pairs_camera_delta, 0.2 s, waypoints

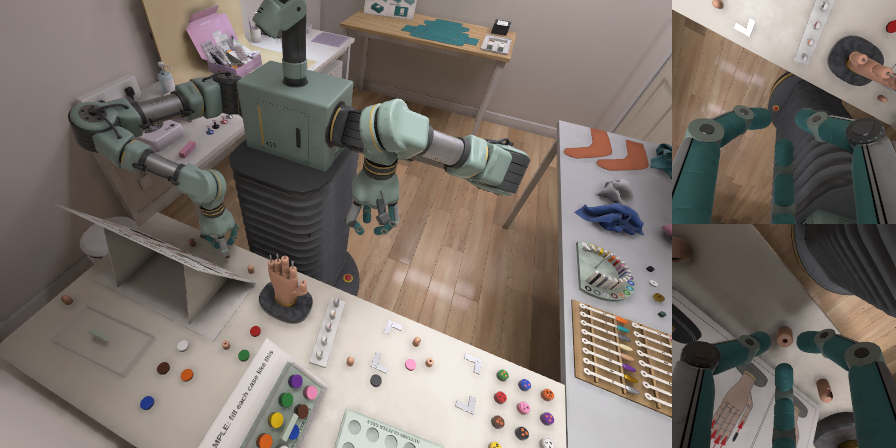R -335 66 998, -6 68 73, 99 12 -4, 28, tips 0 -22 146, 19 11 146, -19 11 146. L 70 3 715, -6 68 73, -84 37 -40, 26, tips 0 20 146, 18 -11 146, -18 -10 146. Base. Camera 844, 6 -68 -73

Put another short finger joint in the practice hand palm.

R: position x=+1 y=+6 z=+4 rotation rx=-0.2 ry=+3.0 rz=+3.3 grip=-1 thumb thumb_x=+0 thumb_y=+0 thumb_z=+0 index index_x=+0 index_y=+0 index_z=+0 middle middle_x=+0 middle_y=+0 middle_z=+0 | L: position x=+0 y=+0 z=+0 grip=+1 thumb thumb_x=+0 thumb_y=+0 thumb_z=+0 index index_x=+0 index_y=+0 index_z=+0 middle middle_x=+1 middle_y=+0 middle_z=+0 | base forward=+0 left=+0 turn_left=+0.0
